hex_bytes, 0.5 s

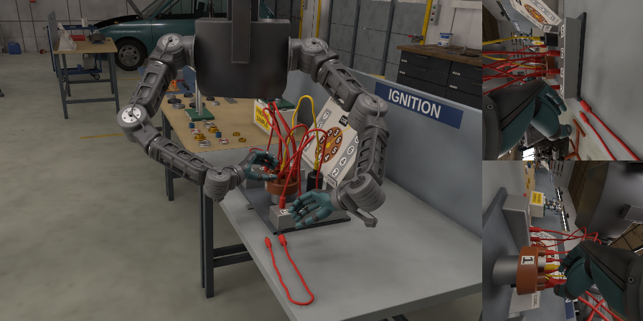R 113 552 1214, 93 31 19, -3 -47 88, 26, tips 15 26 124, 21 68 126, 4 67 125, -12 68 122. L 171 598 986, -77 64 -4, 2 -5 -100, 28, tips 15 -25 124, 21 -69 125, 4 -68 125, -13 -69 122. Base. Camera 1500, 1 39 92, 100 -2 0

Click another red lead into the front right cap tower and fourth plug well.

7DE7C68226FC89089AB96800800800800800800800800800800800800800800800800800800B3D800800800800800800800800800800800800800800800
